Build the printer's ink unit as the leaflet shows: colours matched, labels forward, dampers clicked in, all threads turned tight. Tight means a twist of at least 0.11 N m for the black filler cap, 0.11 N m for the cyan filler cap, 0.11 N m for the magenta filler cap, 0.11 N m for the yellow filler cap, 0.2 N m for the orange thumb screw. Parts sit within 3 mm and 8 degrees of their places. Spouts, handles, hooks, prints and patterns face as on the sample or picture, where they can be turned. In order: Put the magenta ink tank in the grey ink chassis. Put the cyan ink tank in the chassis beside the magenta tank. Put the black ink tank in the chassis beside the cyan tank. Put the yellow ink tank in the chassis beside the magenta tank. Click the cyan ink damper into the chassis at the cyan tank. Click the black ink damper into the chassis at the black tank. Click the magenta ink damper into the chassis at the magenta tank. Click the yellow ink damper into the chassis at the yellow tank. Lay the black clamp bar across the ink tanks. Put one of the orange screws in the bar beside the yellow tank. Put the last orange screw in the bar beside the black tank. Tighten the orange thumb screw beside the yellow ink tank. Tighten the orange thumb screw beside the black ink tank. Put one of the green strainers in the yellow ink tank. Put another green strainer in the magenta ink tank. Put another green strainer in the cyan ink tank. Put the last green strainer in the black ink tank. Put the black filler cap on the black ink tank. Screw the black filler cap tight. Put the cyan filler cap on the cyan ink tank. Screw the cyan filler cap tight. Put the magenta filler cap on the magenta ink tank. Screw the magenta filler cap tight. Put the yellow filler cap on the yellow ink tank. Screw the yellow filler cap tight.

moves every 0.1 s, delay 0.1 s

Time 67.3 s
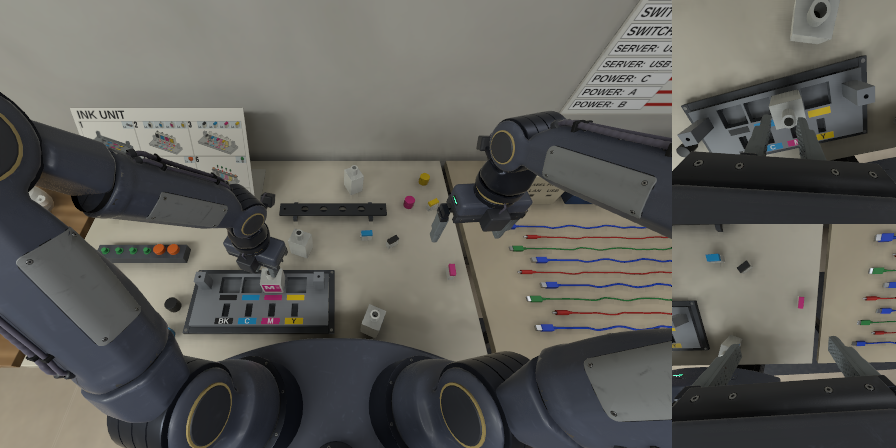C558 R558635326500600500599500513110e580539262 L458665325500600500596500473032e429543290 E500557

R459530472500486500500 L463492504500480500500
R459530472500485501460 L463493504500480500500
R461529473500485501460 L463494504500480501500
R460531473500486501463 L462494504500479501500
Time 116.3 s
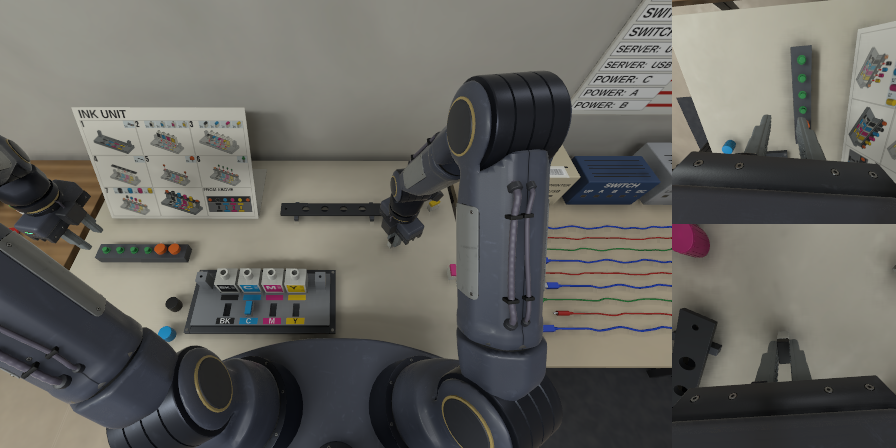C558 R539684355500600500552500415013e545558317 L369651336500600500516500599032e413549286 E500557

R490465494500494500500
R477464488500490500500
R464469483500488500500
R457476480500487500500
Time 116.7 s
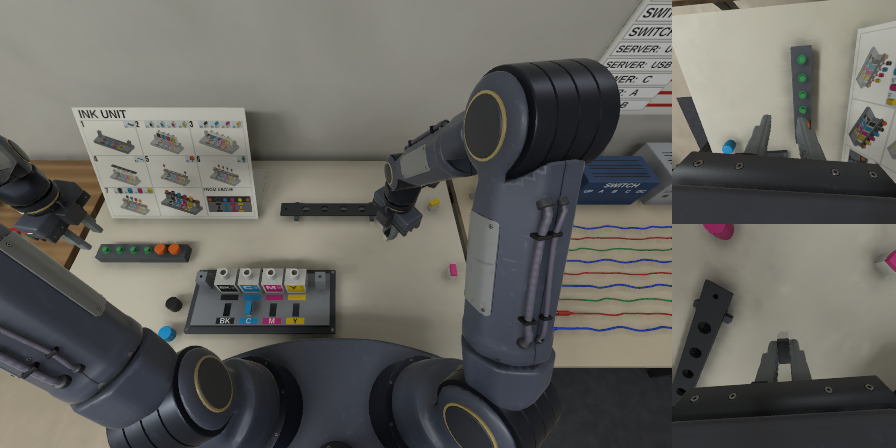C558 R530670352500600500562500421013e543549306 L369651336500600500516500599032e413549287 E500557

R453480478500486500500
R451484476500486500500
R451487477500487501500
R452489477499487501500
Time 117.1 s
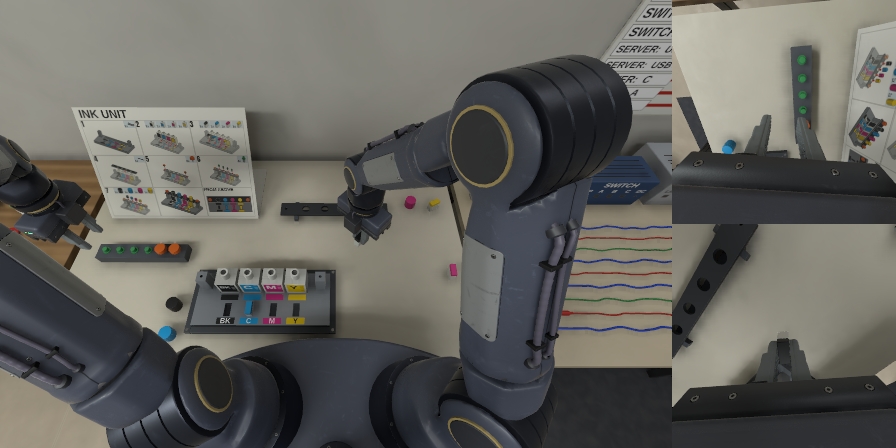C558 R510662342500600500576500435013e536545297 L369651336500600500516500599032e413549287 E500557

R452491478500487500500
R451493477500487500500
R451494476500487500500
R450494476500486501500
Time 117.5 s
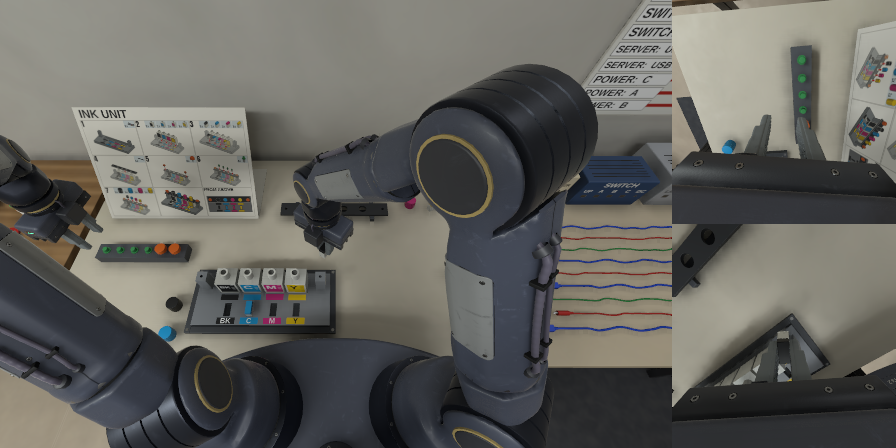C558 R489659333501600500587500451013e527545292 L369651336500600500516500599032e413549287 E500557

R451496477500487501500
R451498477500487501500
R451499476500487500500
R451501476500486500500
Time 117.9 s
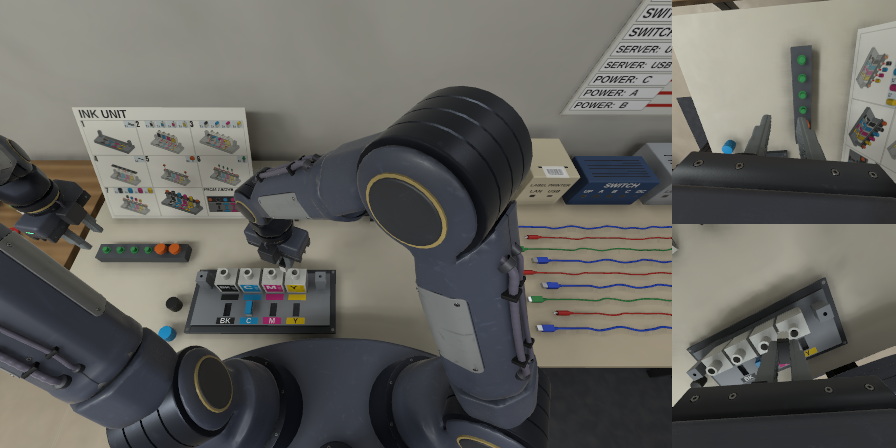C558 R469657323500600500595500468013e517548289 L369651336500600500516500599032e413549287 E500557

R450503476500486500500
R450507476500486501500
R451511477500487501500
R456520479500487501500
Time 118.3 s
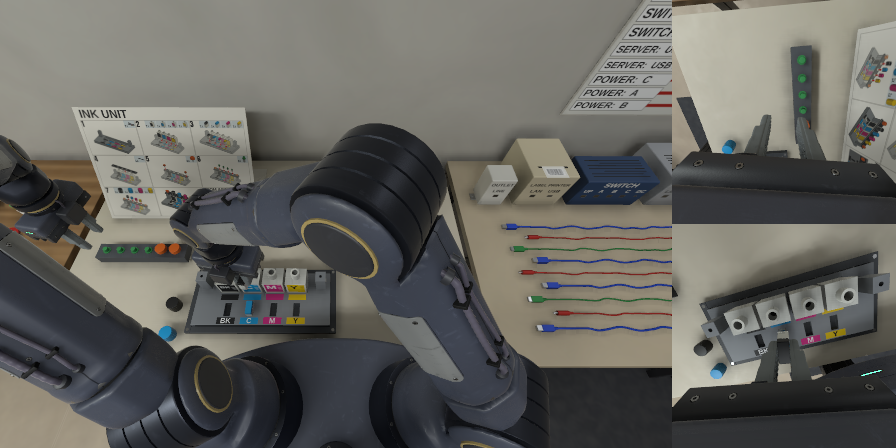C558 R448660314500600500599500488013e505554286 L370651336500600500516500599032e413549287 E500557

R462529482500487501500
R477537489500491500500
R492539496500496500500
R500533499500499501500
